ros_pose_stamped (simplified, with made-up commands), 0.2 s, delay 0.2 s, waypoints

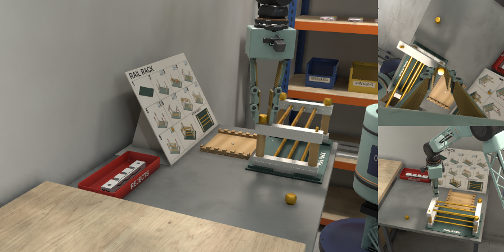R 719 -176 968, 0 0 -100, 70 -72 0, 26. Base. Camera 1700 452 1316, -69 -65 -32, -69 72 3
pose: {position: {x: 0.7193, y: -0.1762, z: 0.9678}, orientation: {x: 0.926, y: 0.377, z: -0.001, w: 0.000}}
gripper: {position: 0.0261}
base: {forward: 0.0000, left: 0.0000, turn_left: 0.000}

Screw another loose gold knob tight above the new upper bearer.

pose: {position: {x: 0.7186, y: -0.1765, z: 0.9685}, orientation: {x: 0.985, y: 0.173, z: 0.000, w: 0.000}}
gripper: {position: 0.0364}
base: {forward: 0.0001, left: -0.0004, turn_left: 0.000}
